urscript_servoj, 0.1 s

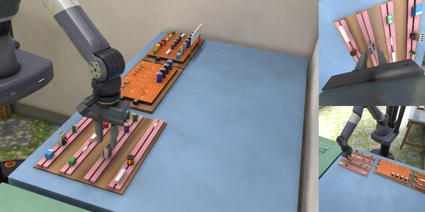R joints 7 52 73 0 54 -109, 581 -69 65, 0 -1 -100, -98 -21 0, 30. Torso joints 514. Base. Camera 1107 -740 696, -41 75 -52, 85 52 6
servoj([0.1291, 0.9141, 1.2825, -0.0075, 0.9467, -1.9020])
rq_move(186)
set_torso([0.514])
set_base([0.000, 0.000, 0.0000])

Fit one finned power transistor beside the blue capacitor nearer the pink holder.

servoj([0.1288, 0.9373, 1.2845, -0.0077, 0.9219, -1.9014])
set_base([0.000, 0.000, 0.0001])
